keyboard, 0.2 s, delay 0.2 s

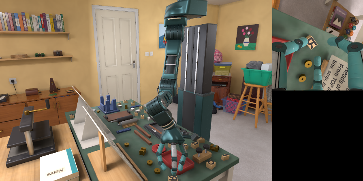R 127 457 539, -4 90 -44, -90 -22 -37, 51, tips 0 -34 153, 29 17 152, -30 17 152. Base. Camera 526, -1 26 97, 100 3 0

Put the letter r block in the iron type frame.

> d1 f5 s1
